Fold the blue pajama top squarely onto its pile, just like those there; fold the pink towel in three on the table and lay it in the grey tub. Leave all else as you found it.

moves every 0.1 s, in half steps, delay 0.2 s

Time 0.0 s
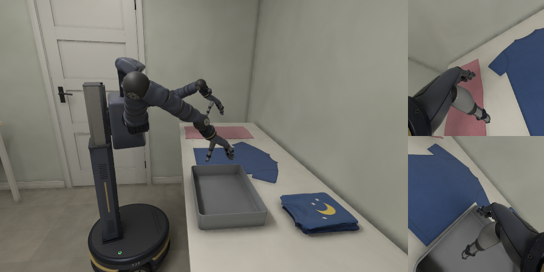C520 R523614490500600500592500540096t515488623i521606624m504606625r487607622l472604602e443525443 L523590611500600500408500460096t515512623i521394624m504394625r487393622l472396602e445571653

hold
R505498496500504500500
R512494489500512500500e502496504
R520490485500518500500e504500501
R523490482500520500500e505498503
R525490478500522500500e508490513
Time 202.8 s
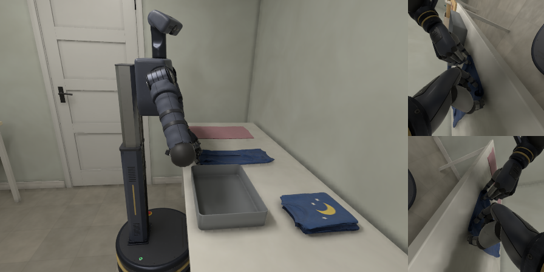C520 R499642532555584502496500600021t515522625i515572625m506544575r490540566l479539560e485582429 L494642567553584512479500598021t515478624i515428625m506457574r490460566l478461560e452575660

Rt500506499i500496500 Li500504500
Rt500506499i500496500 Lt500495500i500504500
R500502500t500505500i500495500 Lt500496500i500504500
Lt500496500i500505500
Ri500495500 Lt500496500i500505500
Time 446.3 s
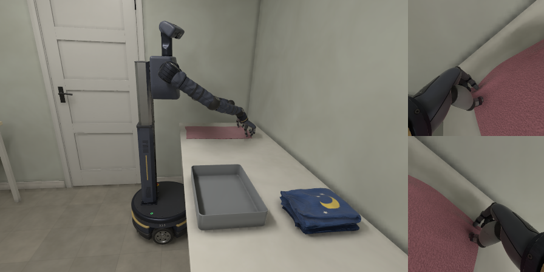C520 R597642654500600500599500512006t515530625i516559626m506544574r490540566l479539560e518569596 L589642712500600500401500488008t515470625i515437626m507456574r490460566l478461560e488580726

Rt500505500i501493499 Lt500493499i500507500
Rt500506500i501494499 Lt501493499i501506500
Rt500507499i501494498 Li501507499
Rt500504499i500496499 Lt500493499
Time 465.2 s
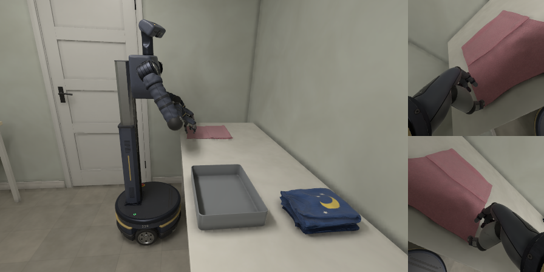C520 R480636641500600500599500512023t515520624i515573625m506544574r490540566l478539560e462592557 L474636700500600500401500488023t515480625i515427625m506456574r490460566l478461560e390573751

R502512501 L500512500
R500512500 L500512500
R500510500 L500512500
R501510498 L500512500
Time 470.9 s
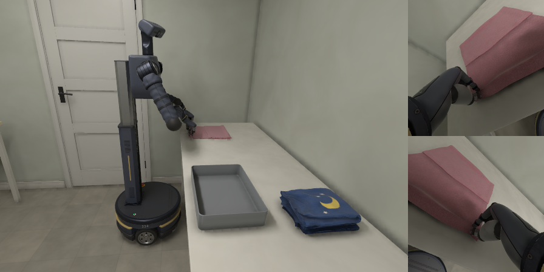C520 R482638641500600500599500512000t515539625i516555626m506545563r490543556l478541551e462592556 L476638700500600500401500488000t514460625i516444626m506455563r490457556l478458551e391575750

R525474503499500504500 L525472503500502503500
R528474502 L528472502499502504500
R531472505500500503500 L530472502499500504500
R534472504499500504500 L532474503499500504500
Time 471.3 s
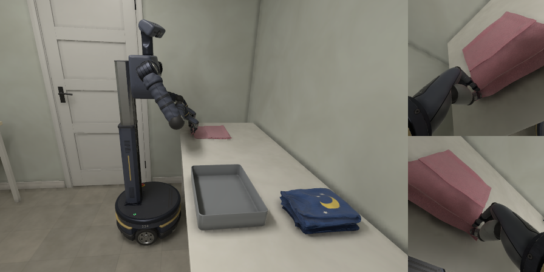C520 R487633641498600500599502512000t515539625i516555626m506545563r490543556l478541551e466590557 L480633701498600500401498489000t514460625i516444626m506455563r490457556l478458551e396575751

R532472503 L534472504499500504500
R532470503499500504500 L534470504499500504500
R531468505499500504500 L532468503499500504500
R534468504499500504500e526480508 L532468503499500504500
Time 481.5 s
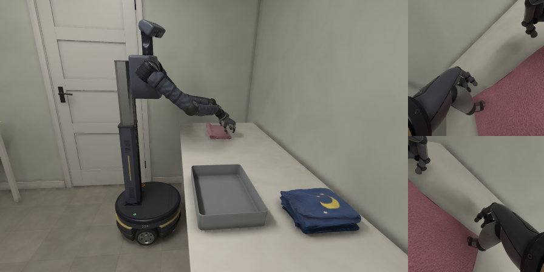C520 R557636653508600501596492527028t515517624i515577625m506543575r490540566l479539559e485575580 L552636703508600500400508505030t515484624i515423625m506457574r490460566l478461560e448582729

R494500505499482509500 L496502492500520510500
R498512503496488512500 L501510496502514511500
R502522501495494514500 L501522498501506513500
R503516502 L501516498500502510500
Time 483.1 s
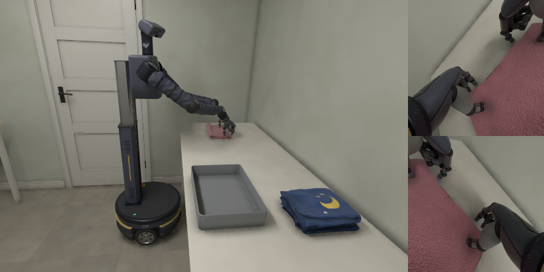C520 R555641655496600499592504539030t515516624i515578625m506543575r490540567l479539559e486572584 L550641701496600500402496519031t515485624i515422626m506457575r490460566l478461560e453579727

L500506500
R501504498499500502500t500499500 L500506500500500503500
R501506498497500505500 L500506500503500507500t499499500
R503506500496500509500 L503506500502500511500
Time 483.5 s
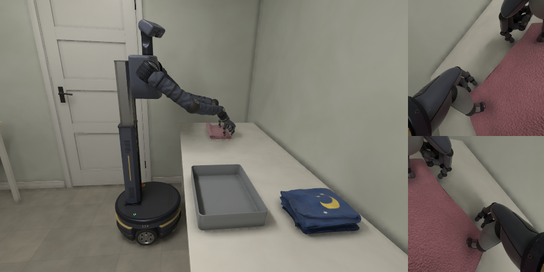C520 R555641655496600498592505540030t515515624i515578625m506543575r490540567l479539559e486572585 L550641701495600501402495519031t515485624i515422626m506457575r490460566l478461560e453579727

R502504501497500508500 L502506501t500499501
hold
hold
R497502498500500500500t500502500i500498500 L496504502499500502500t500497500i500503500
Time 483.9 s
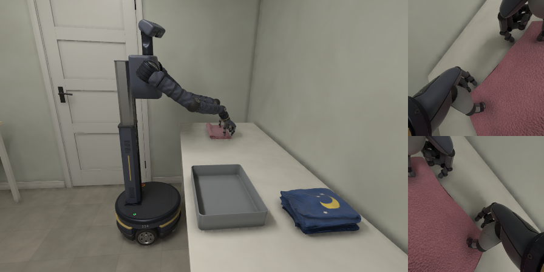C520 R555642655491600496591510539030t515515624i515578625m506543575r490540567l479539559e487571588 L551642701490600502402490519031t515485625i515422626m506457575r490460566l478461560e456578725

R495504497500500503500t500505500i500495500 L493504503t500494500i500505500
R496504495 L493504503499498504500i500505500
R496502495500502503500t500504500i500496500 L493506503t500495500i500506500
R495502497501502506500i500496500 L494504501498500503500t500495500i500506500
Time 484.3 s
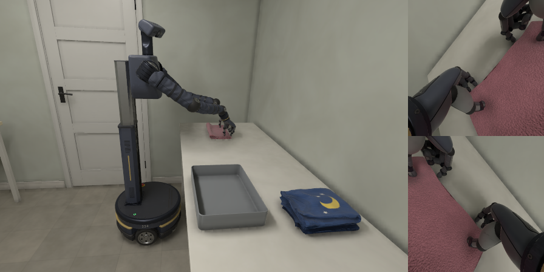C520 R554642654489599496591511539025t515519624i515574625m506543575r490540567l479539559e487571587 L550642701488599501402488519025t515481625i515426626m506457575r490460566l478461560e456578726

R495504497501500506500t500503500i500496500 L494504501498500503500t500495500i500506500
R497504498501500506500t500503500i500496500 L493504503498500506500t500494500i500506500
R497502498499500504500i500496500 L493504503498500506500t500494500i500506500
R495502497498500506500t500502501i500496500 L494506501498500506500t500494500i500506500
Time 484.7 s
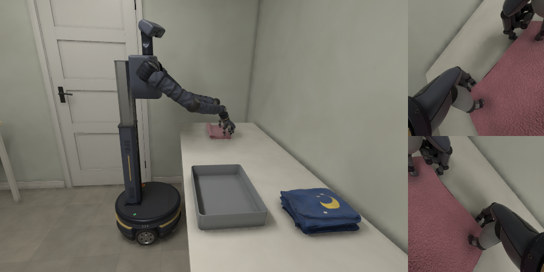C520 R553642654486599497591514539018t515524624i515570625m506543575r490540567l479539559e487571587 L548642701485599500403486519016t515476625i515433626m506457575r490460566l478461560e456577726

R495502497500500507500t500502501i500496500 L494504501500500507500t500494500i500506500
R497502498500500507500t500502501i500496500 L493504503500500507500t501493499i501507499
R497502498500500507500t500504500i500495500 L493506503498500506500t500493499i501507499
R495502497t500505500i500495500e503494495 L493504503t500493499i501507499
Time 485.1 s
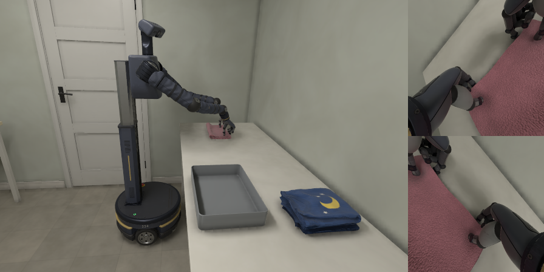C520 R552642653481598497590519539013t515527624i516566625m506543575r490540567l479539559e487570587 L547642702481598499404481519008t515470625i515438626m506457575r490460566l478461560e457577726

R493502495i500494500 L493502503499498502500
R495502494502502501500t500504500i500494500 L493504503499498502500t500493498i501507498
R495502494t500505500i501493500 L492504504t501481494i503519493m500500497r500499498l501500498
Rt500505500i501491499 Lt503471488i506529486r500500497
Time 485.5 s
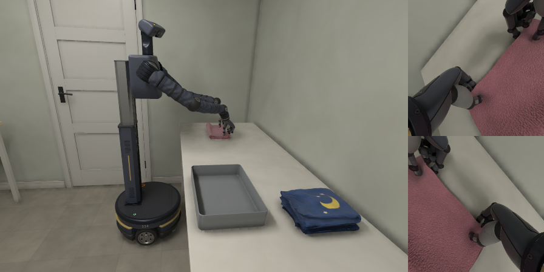C520 R551642653479598497590520539007t516531625i515563626m506543575r490540567l479539559e487570586 L546642702479598498404480518003t515467625i516441626m506457575r490460566l478461560e457577726

R498504496500500500500t499506500i500493499 Lt503470486i506530484m500500497r500500497l501500497
Rt499507499i500496498 Li506529485m500500497r500500497
Rt499505498i501493498 L498504503m500500497r500500497l501500497
Rt501516495i503482494m500500498r500500498l500500499 Lt503471487m500500497r500500497
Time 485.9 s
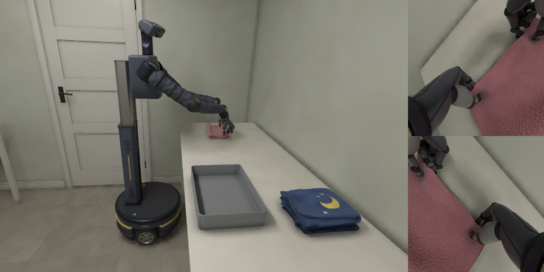C520 R550641653479598498590520539004t516533626i515560627m506543575r490540567l479539559e487570585 L545641702479598498404480518000t516463624i516445625m507456571r490460563l479461557e456577726

Rt502526489i505471488m500500497r500500497l500500497 Li506529485m500500497r500500497l500500498
Rt503534485i507466483m500500497r500500497 Lt503471486m500500497r500500497l500500498
Rt503533485m500500497r500500497l501500497 Li506530484m500500497l500500498
Rm500500497r500500497 Lt503470486m500500497r500499498l500499498
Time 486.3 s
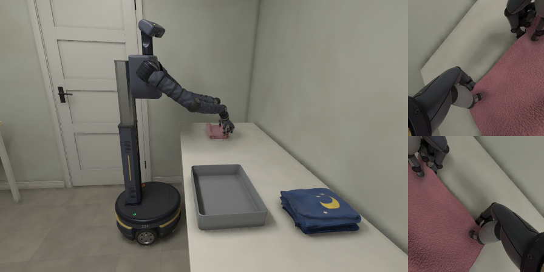C520 R550641653479598498590520539000t516535625i517556626m506543572r490540564l479539557e487570585 L545641702479598498404480518000t516463624i516445625m507456567r491460559l479461554e456577726

Rm500500497r500500497l501501498 Lm500500497
R502504497m500500497r500500497l500500498 L498504503499500502500m500499498
R500492497m500500497r500500497l500500498 L496494502r499499499l500499499
R497480498500502500500m500500497l500500498 L496480502500502500500m500499499
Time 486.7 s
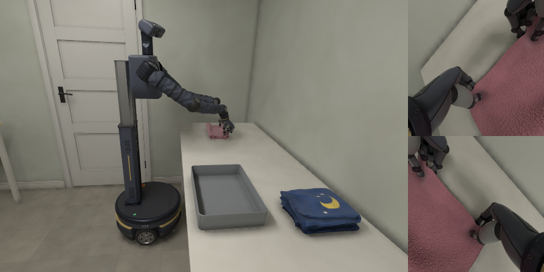C520 R550641653479598498590520539000t516535625i516555626m506544568r490540560l479540554e487570585 L545641702479598497404480519000t516463624i516445625m507456564r491459557l479460552e456577726

R494470498m500500497r500501498l500501498 L494468501r499499499l500499499e495490521
R491462499501502498500m500500497 L491462499500502497500r500498499e493488524
R490456498502502497500r500501498l500501499 L488456499
R485454497501500496500m500501498r499501499l500501499 L484454499498500496500
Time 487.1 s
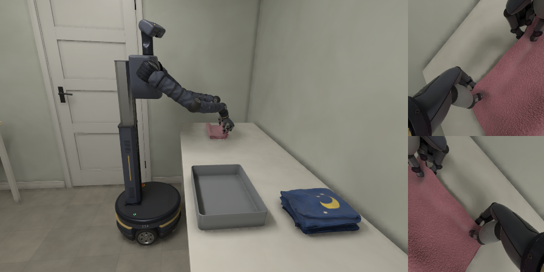C520 R549636653479598499591520538000t516535625i516555626m507544565r490541558l479540552e488570581 L544636701479598497404480520000t516463624i516445625m507455563r490458556l478459551e455575730

R481454496501500496500 L481454499499500494500
R481454496503500495500r499501499 L480454498499500494500
R476458496503500495500r500502499l500501500 L477456498499500494500
R475462494501500496500 L475460497498500496500
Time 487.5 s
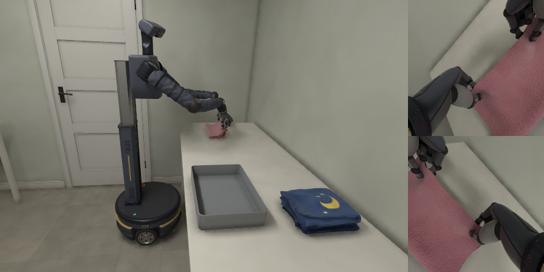C520 R545626653483599501591516537000t516535625i516555626m507545563r490541557l478541551e489569574 L541626701483599497403484520000t516463624i516445625m507455563r490457556l478459551e451574736

R472464495501500496500 L472464498498500496500
R472468495502500497500 L472468498498500496500
R473472496502500497500 L472474498500500497500
R476478496e502494480 L475478497500500497500
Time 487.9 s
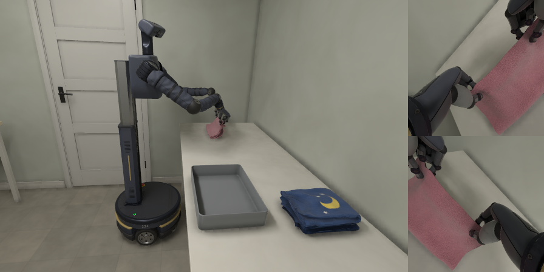C520 R540618652486599502592512538000t516535625i516555626m507545563r490543556l478542551e488570568 L535618700487599496403488520000t516462624i516445625m507455563r490457556l478459551e445573741

R485486497501498498500 L484486499500500497500
hold
R500500500500500500500
hold
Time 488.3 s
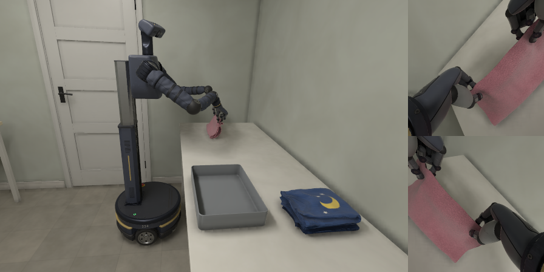C520 R536615651488599503592510538000t516536625i516555626m507545563r490543556l478542551e488569565 L532615700489599495402490520000t516462624i516445625m507455563r490457556l478459551e442573743

hold
hold
R487492498 L488490499
R475482497501500498500 L477482498500500497500
R469476495501500496500 L468476497
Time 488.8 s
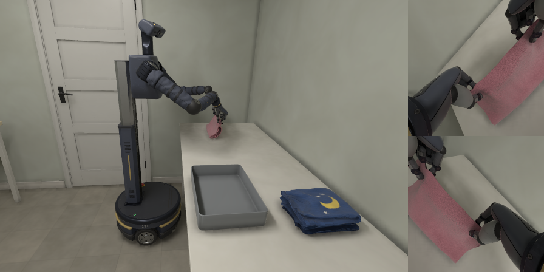C520 R536615651488599503592510538000t516536625i516555626m507545563r490543556l478542551e488569565 L532615700489599495403490520000t516462624i516445625m507455563r490457556l478459551e442573744

R467474494501500496500 L466474496500500497500
R467470494 L466470496500500497500
R469466493501500498500 L467468494500500497500
R468462490501500498500 L467462492500500497500
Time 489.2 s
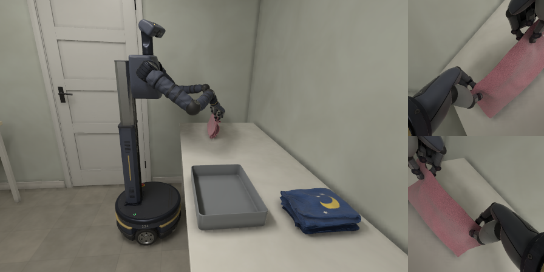C520 R530610650491599504592507538000t516536625i516555626m507545563r490543556l478542551e487570562 L525610699491599495402492520000t516462624i516445625m507455563r490457556l478459551e437571748

R468460487501500498500 L466458489
R470458487500500497500 L469456488498500499500
R474456484500500497500 L475456487500500497500
R482456477 L483458479
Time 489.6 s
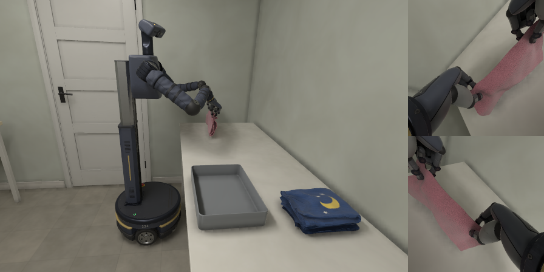C520 R523602649492600505592505538000t516536625i516555626m507545563r490543556l478542551e487569559 L518602697493600495402494520000t516462624i516445625m507455563r490457556l478459551e433569751

R490458466501500498500 L491458467498502499500
R497462456 L499460456
R501466450e499476456 L503464451500500500500
R503470451 L501468450
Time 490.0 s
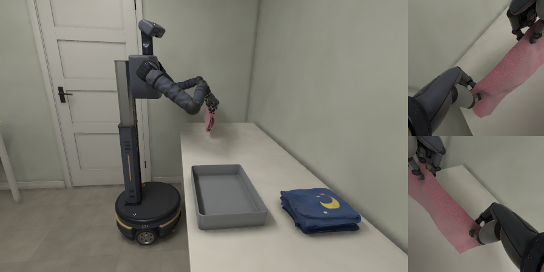C520 R520593643494600505592503538000t516536624i516556626m507545563r490543556l478542551e487566553 L515593692495600494402496520000t516462624i516445625m507455563r490457556l478459551e437568750

R503474453500498500500 L499474453501500498500
R502478455 L499478456
R502480455500498500500 L499482456500498500500
R504484456 L501484457
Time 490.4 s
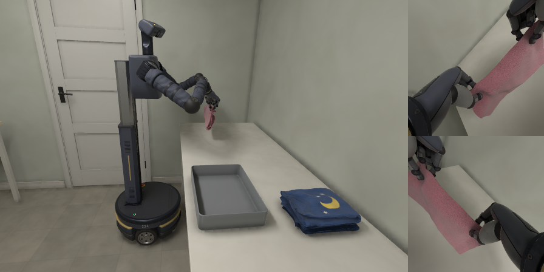C520 R520587633494600505592503539000t516536624i516556626m507545563r490543556l478542551e486562543 L515586681496600494402497520000t516462624i516445625m507455563r490457556l478459551e445570744

R504488459 L501486460500498500500
R505490462500498500500 L501490464
R503492468 L502492470
R502496480 L501496481
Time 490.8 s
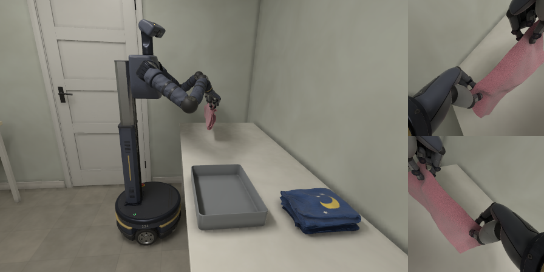C520 R521583624494600505592503539000t516536624i516556626m507545563r490543556l478542551e483559535 L515583672496600494402497518000t516462624i516445625m507455563r490457556l478459551e452571738

hold
hold
hold
hold
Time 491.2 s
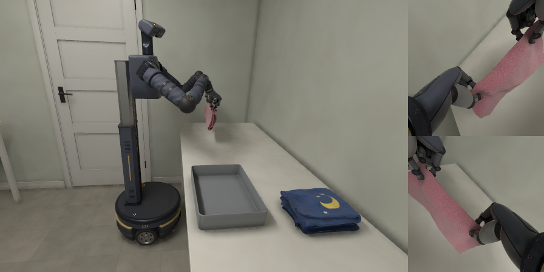C520 R521583620494600505592503540000t516536624i516556626m507545563r490543556l478542551e481559533 L516583669496600494402497518000t516462624i516445625m507455563r490457556l478459551e454571736

hold
hold
R500498500
hold
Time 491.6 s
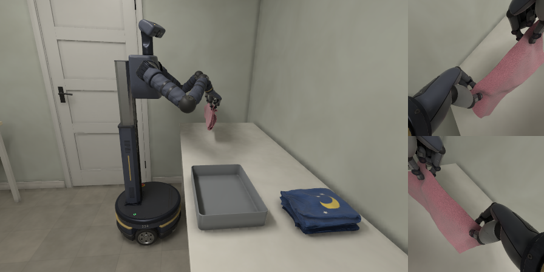C520 R521583620494600505592503540000t516536624i516556626m507545563r490543556l478542551e481559533 L516583669496600494402497518000t516462624i516445625m507455563r490457556l478459551e454571736

B500500497
B500500491
B500500484
B500500477
R501500496 L500498497 B500500470
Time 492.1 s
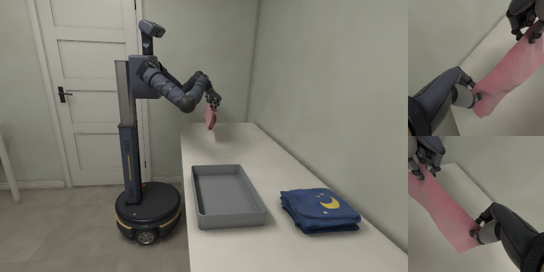C520 R521583619494600505592503539000t516536624i516556626m507545563r490543556l478542551e479559531 L516583667495600494402497520000t516462624i516445625m507455563r490457556l478459551e456571735

B500500463
B500500457
L501500498 B500500452
B500500446
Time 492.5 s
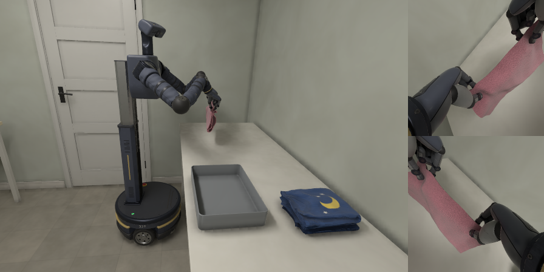C520 R520583606495600506595503530000t516536624i516556626m507545563r490543556l478542551e468559523 L519583655495600495404497529000t517462624i516445625m507455563r490457556l478459551e467571728

B500500440
B500500435
R497500498 L498498499 B500500431
B500500428
